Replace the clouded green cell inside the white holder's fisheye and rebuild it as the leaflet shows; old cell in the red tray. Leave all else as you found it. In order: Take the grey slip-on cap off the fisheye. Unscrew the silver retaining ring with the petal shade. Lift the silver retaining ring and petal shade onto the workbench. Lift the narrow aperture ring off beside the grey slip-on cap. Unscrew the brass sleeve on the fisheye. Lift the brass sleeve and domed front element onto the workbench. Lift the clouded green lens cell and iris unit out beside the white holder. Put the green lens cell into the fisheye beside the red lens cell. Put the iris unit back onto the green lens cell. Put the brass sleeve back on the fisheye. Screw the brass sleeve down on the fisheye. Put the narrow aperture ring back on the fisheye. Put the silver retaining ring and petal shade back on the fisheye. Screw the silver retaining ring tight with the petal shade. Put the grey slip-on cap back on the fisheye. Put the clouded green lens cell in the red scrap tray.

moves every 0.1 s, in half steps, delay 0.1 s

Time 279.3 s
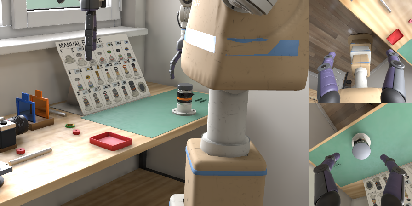C515 R532599716500600499408500460102t500440646i500558647e556486687 L463548546500600500494500600126t500575646i500426647e488468498

R502536499t500506500i500488500
R502522499t500507500i500495500
R503510498t500508500i500495500
Rt500508500
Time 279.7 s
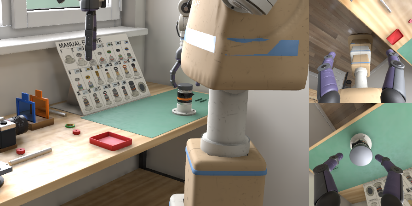C515 R532607716500600499408500460081t500448646i500545646e553491689 L463548546500600500494500600126t500575646i500426647e488468498

Rt500498500i500495500
Rt500497500i500499500
Rt500509500i500488500
Rt500512500i500489500
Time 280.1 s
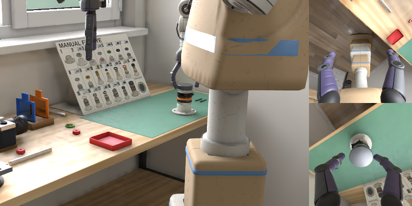C515 R532608716500600500408500460075t500451646i500542647e553492689 L463548546500600500494500600126t500575646i500426647e488468498

Rt500512500i500495500
Rt500499500
Rt500502499i500490498
Rt500509498i500480496
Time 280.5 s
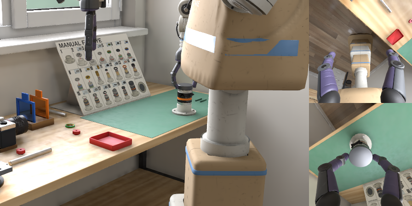C515 R532608716500600499408500460059t500461646i500537647e553492689 L463548546500600500494500600126t500575646i500426647e488468498

Rt500514498i500475494
hold
Rt500515497i500473493
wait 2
R504494499t500516497i500470492
R504492499t500518496i500468490
R504490499i500467490
R504490499
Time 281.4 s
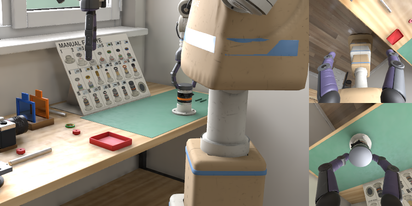C515 R531607716500600499408500460053t500465646i500535646e553491689 L463548546500600500494500600126t500575646i500426647e488468498

R503490498t500519496
R504490499
hold
hold
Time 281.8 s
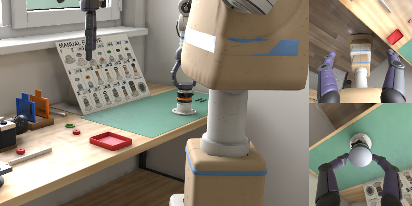C515 R532606716500600500408500460053t500465646i500535646e553491688 L463548546500600500494500600126t500575646i500426647e488468498

hold
R503488498503504500500t500520495i500465489
R503478498503506500500i500464488
R499468493500512500500t500521495
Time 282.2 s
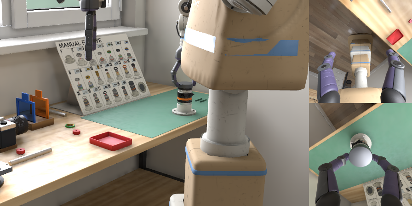C515 R532606716500600500408500461053t500465646i500535646e554490688 L463548546500600500494500600126t500575646i500426647e488468498

R495464486500516500500
R485470474500518500500
R477480464500520500500
R465490449498524501500
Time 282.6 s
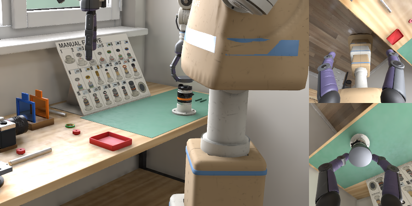C515 R530600713500600501404501470053t500464646i500534646e557486687 L463548546500600500494500600126t500575646i500426647e488468498

R457494435498528501500
R454500427500532500500
R452506426500534500500
R459516438500532500500
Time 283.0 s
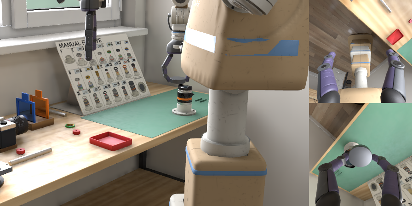C515 R522599701500600501401500490053t500464646i500534646e556487687 L463548546500600500494500600126t500575646i500426647e488468498

R470528452498530501500
R481546466498530501500
R487562477500532500500
R495578486500532500500
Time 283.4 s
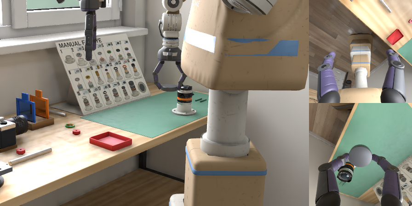C515 R515605691500600500401500512053t500464646i500534646e550493689 L463548546500600500494500600126t500575646i500426647e488468498

R499584496501532502500
R502578499501530502500
R503566498501526502500
R503546498501518502500
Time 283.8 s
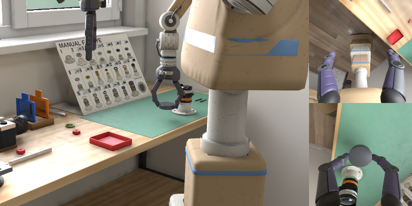C515 R514622690501600500406501535053t500464646i500534646e540503691 L463548546500600500494500600126t500575646i500426647e488468498

R504530499500510500500
R502520499
R502512499501502502500t500516497i500473493
R502506499t500506499i500490499
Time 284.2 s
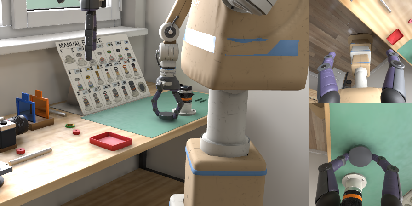C515 R514631690501600500410501543053t500464646i500534646e535508691 L463548546500600500494500600126t500575646i500426647e488468498

Rt500499500i500501500
Rt500497500i500503500
Rt500496500i500505500
Rt500493500i500507500
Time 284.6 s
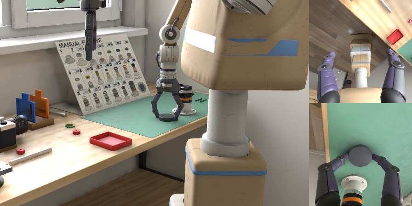C515 R514632690500600501410500544058t500462646i500536647e534509691 L463548546500600500494500600126t500575646i500426647e488468498

Rt500496500
Ri500503500
hold
hold
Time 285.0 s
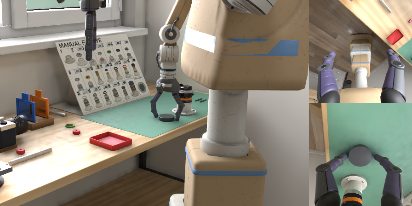C515 R514632690500600501410500543069t500457646i500542647e534509691 L463548546500600500494500600126t500575646i500426647e488468498

R503486498500502500500t500503500i500496500
R503474498500506500500t500507500i500490499
R502454499500510500500t500503500i500496500
R500436497500514500500t500499500i500502500
R503414498500520500500t500497500i500505500e557458499
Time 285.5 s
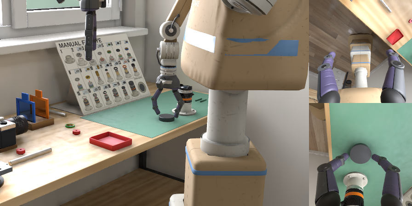C515 R514627690500600501412500547058t500462646i500536646e537506691 L463548546500600500494500600126t500575646i500426647e488468498

R504400499499524498500
R511408507499526498500
R516420518499524498500
R524440532500524500500
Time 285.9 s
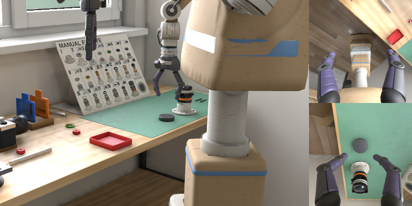C515 R514609690500600501420500560065t500459646i500541646e549496690 L463548546500600500494500600126t500575646i500426647e488468498

R534456547500524500500
R547476564500526500500
R556488576500526500500
R555494574500522500500
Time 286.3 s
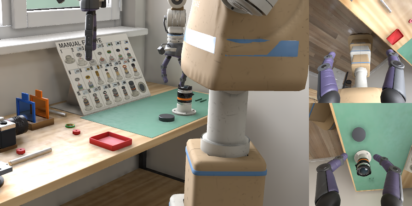C515 R521600700500600501432500573066t500459646i500541646e557490687 L463548546500600500494500600126t500575646i500426647e488468498

R547498564500520500500
R534506544500516500500
R522516528500514500500
R514532515502514499500
